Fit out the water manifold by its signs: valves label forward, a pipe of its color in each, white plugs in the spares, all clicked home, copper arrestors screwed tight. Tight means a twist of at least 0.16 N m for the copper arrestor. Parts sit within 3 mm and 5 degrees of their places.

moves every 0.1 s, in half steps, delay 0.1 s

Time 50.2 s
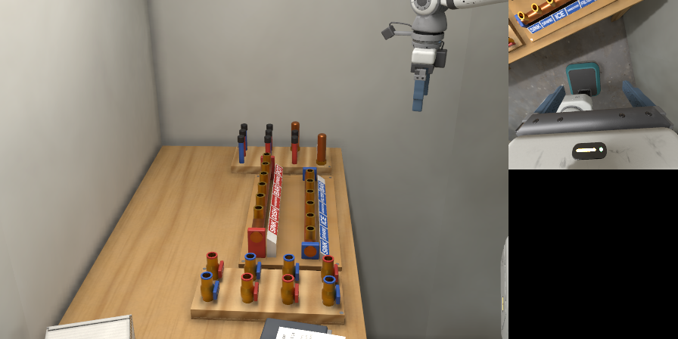C526 R595611562500600500535500594110e657537496

hold
B503500498
B509500493
B518500485
B528499476
B536499467
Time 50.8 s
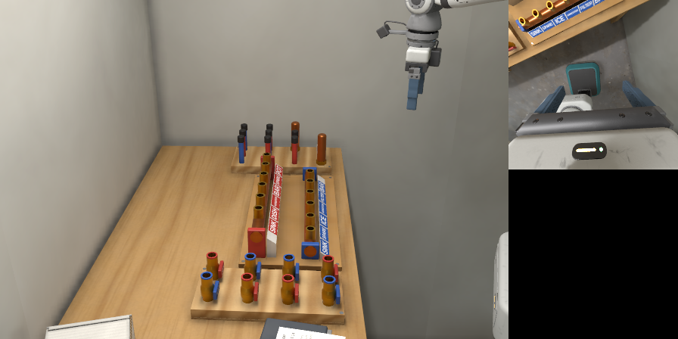C526 R590611567500600500537500593110e651537499

B542499460
R501500502 B546498454
B550497449
B551497448
B550497448
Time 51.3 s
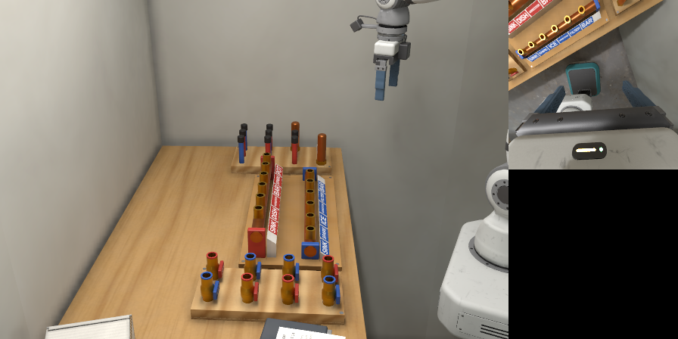C526 R576611586500600499547500588110e629537512

B547496451
B542496456
B534495464
B526495475
B518494488
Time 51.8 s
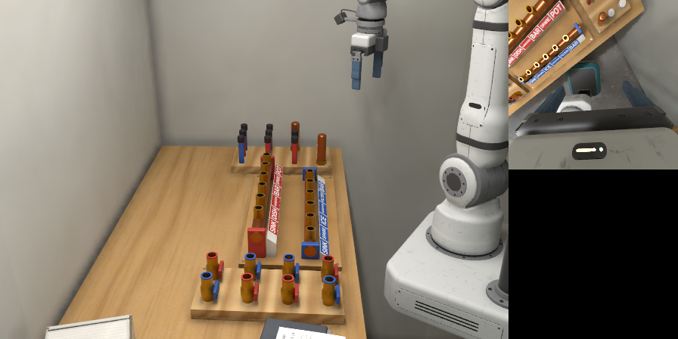C526 R570611605500600499559501581110e612537524

R500500497 B509493500
hold
hold
hold
hold
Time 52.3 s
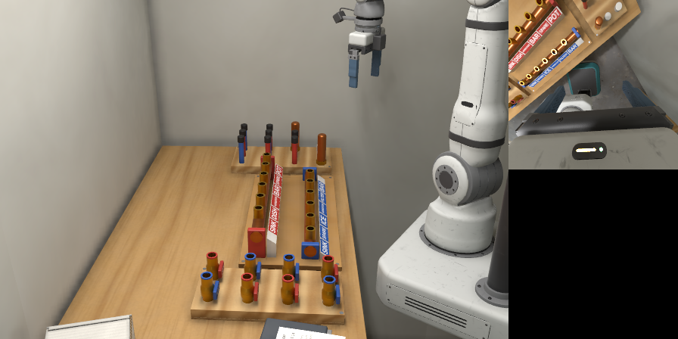C526 R569611605500600500559500580110e611537524

hold
hold
R490506484500498500460 B500500500
R479512466500496500460
R468520437500492500460
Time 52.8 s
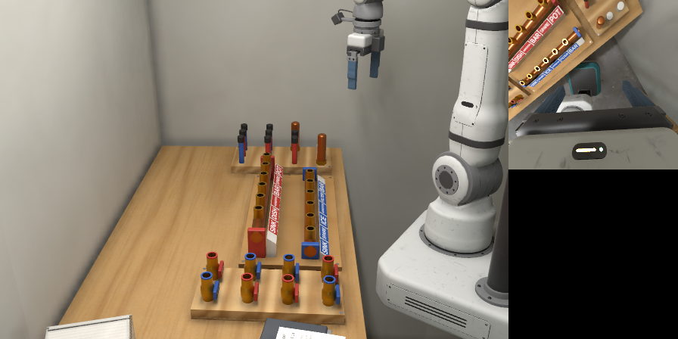C526 R567612602500600499558500581105e612537523

R454530419500490500460
R446534407500488500460
R446532404499488502460
R446534404499488502460
R444536406499488502464
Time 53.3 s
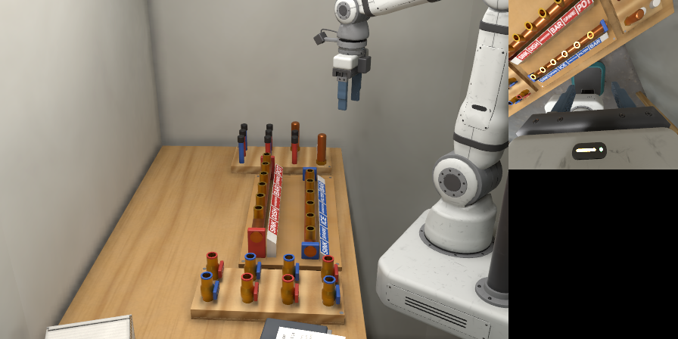C526 R554621578500600500550500587060e618537517

R446534404499488502500
R446534404499490502500
R446534404499490502500
R446536404499488502500
R446536404499488502500
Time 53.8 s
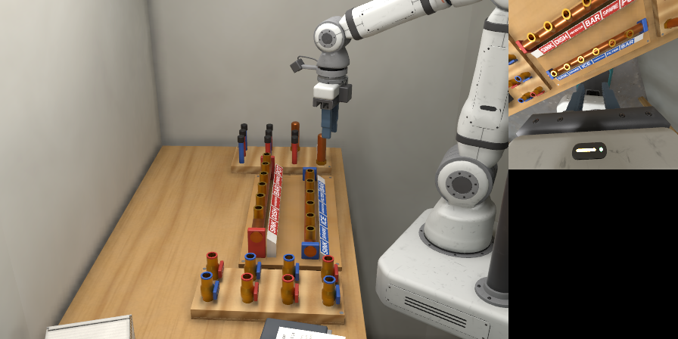C526 R540630553500600500540500591033e619537520

R444534403499488502500
R443534405497488500500
R444534403497488500500
R444534403499488502500
R444534403499488502500
